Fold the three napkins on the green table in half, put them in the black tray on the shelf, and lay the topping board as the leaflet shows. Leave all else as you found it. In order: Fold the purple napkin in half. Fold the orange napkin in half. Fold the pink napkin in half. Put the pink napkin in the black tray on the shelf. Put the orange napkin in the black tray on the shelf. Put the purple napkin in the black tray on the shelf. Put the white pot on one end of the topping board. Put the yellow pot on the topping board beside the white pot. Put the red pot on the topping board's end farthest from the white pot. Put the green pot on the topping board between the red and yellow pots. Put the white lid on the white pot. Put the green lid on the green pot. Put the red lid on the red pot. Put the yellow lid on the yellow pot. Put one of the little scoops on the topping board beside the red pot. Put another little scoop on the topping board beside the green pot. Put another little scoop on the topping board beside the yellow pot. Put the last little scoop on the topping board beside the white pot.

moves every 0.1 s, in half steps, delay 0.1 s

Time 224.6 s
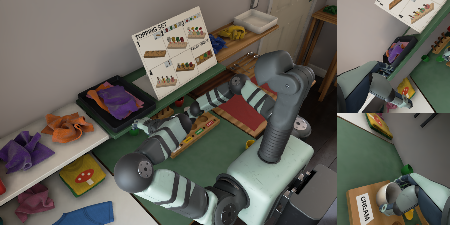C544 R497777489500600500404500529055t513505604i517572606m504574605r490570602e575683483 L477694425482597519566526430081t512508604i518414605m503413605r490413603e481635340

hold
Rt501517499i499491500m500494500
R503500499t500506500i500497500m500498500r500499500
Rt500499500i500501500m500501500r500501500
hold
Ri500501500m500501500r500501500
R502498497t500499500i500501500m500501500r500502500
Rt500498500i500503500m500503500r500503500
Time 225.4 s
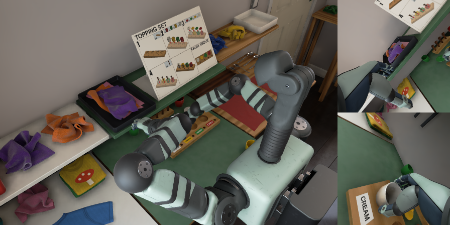C544 R497777489500600500404500529059t513503604i517574605m504576605r490571602e575683483 L477694425482597519566526430081t512508604i518414605m503413605r490413603e481636340

R501498498t500493500i500507500m500507500r500508500
Rt500491500i500509500m500509500r500511500
Rt500494500i500506500m500502500r500507500
R503482499t500499500i500500499m500501500
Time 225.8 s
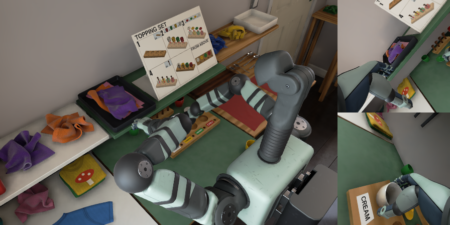C544 R497777489500600500404500529072t513497604i518581606m504582605r489579602e575683483 L477694425482597519566526430081t512508604i518414605m503413605r490413603e481635340

R503458499t500500501i500501500m500501500r500502500
R504446498t500498500i500503500m500504500r500504500
R504450498m500503500r500504500
R511464498m500501500
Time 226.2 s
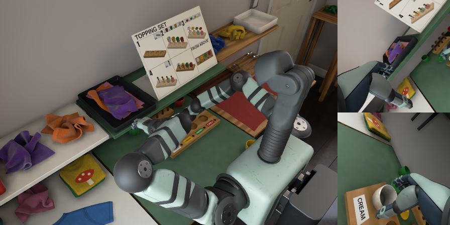C544 R497771489500600500404500529078t513494605i518585605m504584605r489583602e576677484 L477694425482597519566526430081t512508604i518414605m503413605r490413603e481635340

R521474498
R538480497500498500500
R557484495500496500500
R574486495500496500500
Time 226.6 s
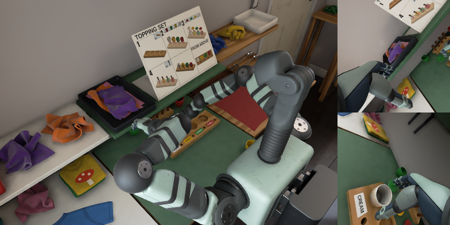C544 R501764489500600500404500529080t513493604i518586605m504586605r489586602e581672485 L477694424482597519566526430081t512508604i518414605m503413605r490413603e481636340

R586486496500496500500e577488522
R597488497500494500500
R603488496500494500500
R607490493498494499500
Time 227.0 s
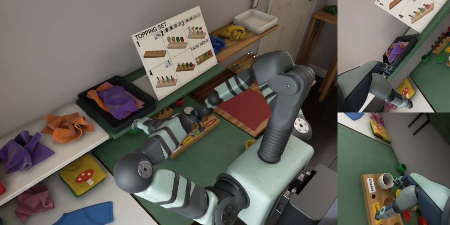C544 R519762488500600500403500525080t513493604i518586605m504586605r489586602e597668489 L477694424482597519566526430081t512508604i518414605m503413605r490413603e480635340

R605494492498494499500
R601496492500494500500
R595496493500494500500
R589498494498494499500
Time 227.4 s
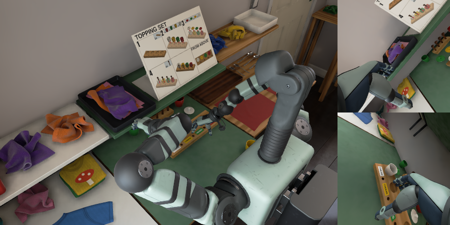C544 R541761487499600500402499521080t513493604i518586605m504586605r489586602e620667490 L478694425482597519566526430081t512508604i518414605m503413605r490413603e480636340

R585500493498494499500
R583502492e604542465
R583502492501496498500e616564451
R577504490501496498500e614602437
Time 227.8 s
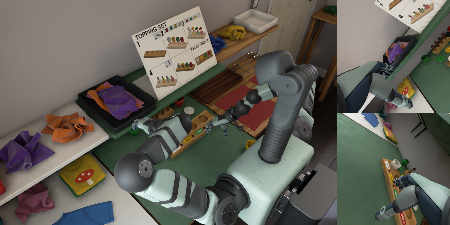C544 R560761487499600500402499517080t513493604i518586605m504586605r489586602e644674484 L478694425482597519566526430081t512508604i518414605m503413605r490413603e480636340

R564506488500494500500e592638427
R558506489e567628425
R561506493499496497500e545588431
R575508493e539566425
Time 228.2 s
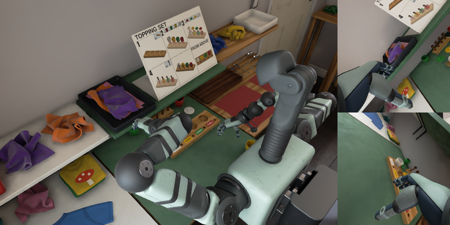C544 R574762485498600500401498514080t513493604i518586605m504586605r489586602e664700469 L478694425482597519566526430081t512508604i518414605m503413605r490413603e480635340

R582510494499498497500e540552418
R584512490501496498500e533538421
R579514491501496498500
R568514493
